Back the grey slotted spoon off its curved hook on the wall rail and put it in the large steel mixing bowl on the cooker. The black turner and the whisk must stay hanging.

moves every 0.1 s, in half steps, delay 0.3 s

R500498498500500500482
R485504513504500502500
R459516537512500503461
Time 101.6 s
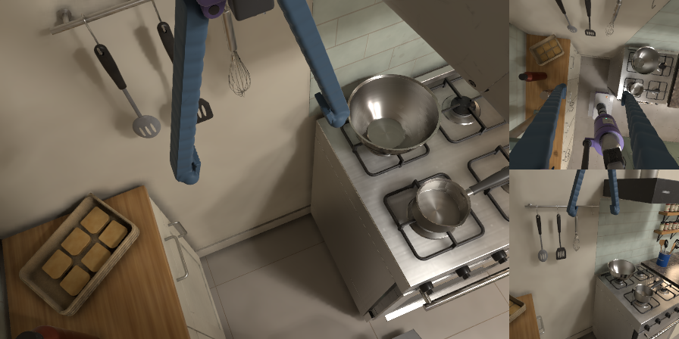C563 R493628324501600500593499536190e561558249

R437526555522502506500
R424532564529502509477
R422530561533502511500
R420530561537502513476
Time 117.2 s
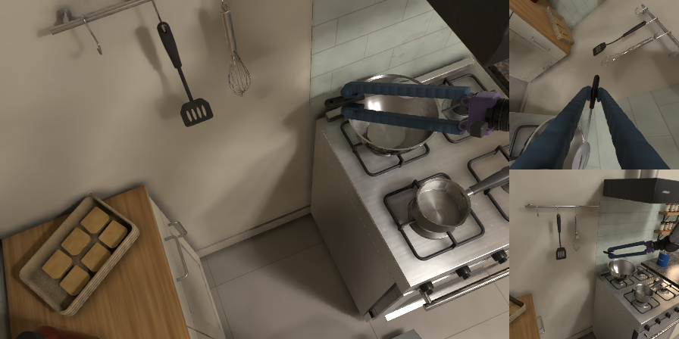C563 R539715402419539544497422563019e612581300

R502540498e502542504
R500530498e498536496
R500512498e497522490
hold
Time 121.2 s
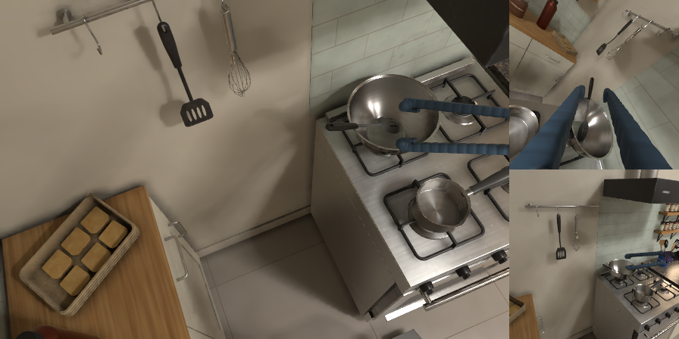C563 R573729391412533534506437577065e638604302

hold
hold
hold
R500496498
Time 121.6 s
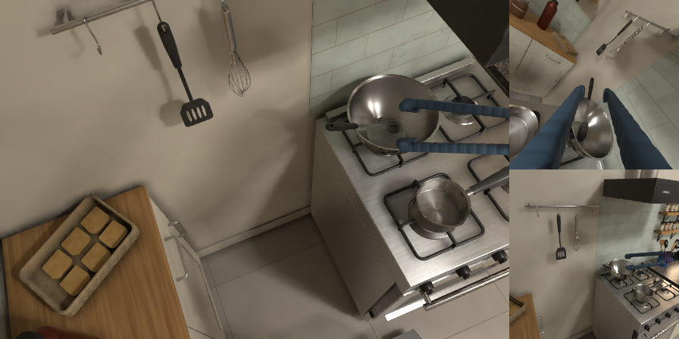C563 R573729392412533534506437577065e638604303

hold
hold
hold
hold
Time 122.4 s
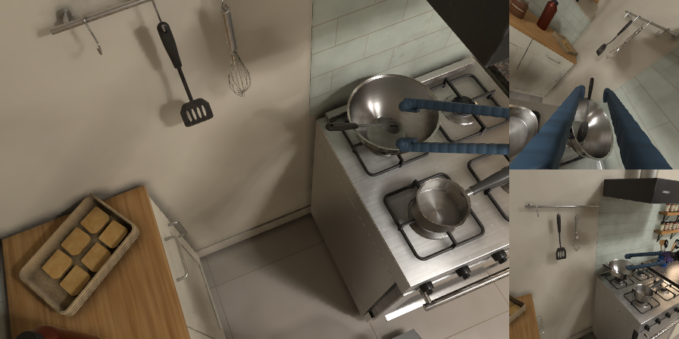C563 R573729392412533534506437577065e638604302

hold
hold
hold
hold
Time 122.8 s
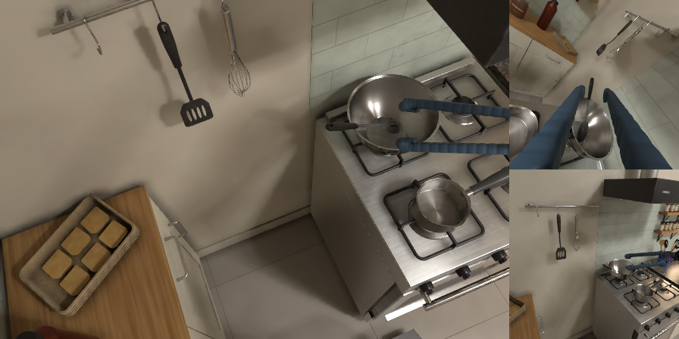C563 R573729392412533534506437577065e638604303

done
